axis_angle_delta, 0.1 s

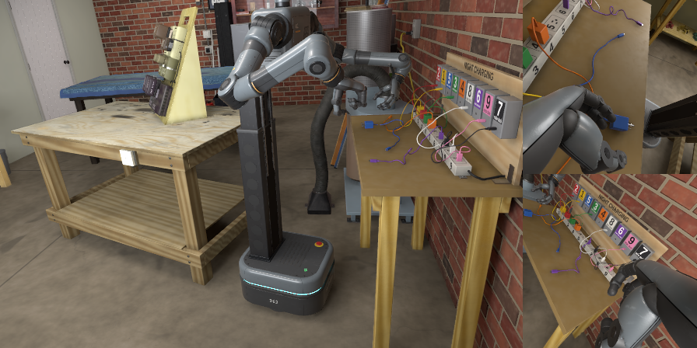R 421 -432 1140, 2 17 -99, 70 70 14, 20, tips 17 21 108, 26 71 109, 6 44 74, -13 40 66. L 389 401 981, -79 -12 -60, -51 67 54, 45, tips 17 -16 124, 26 -77 125, 6 -77 125, -13 -40 67. Base. Camera 655 -1567 1438, -40 83 -39, 91 41 -8

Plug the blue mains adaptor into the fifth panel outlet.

right thumb: 0.0 0.0 0.0; index: 0.0 0.0 0.0; middle: 0.0 0.0 0.0; ring: 0.0 0.0 0.0
left position: 0.1 0.0 -0.4; rotation: -0.75 -0.30 -0.59 15.5; thumb: 0.0 0.0 0.0; index: 0.0 0.0 0.0; ring: 0.0 0.0 0.0
base: 0.0 0.0 0.0
